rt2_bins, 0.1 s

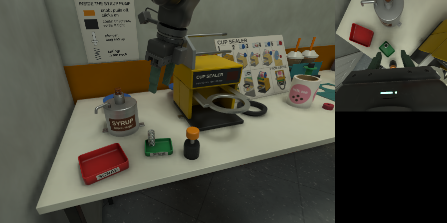R 615 4 204, 27 3 -96, 12 -99 0, 55. Camera 305 355 372, 55 -68 -48, -78 -62 -2

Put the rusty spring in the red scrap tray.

0 147 130 128 129 121 128 127
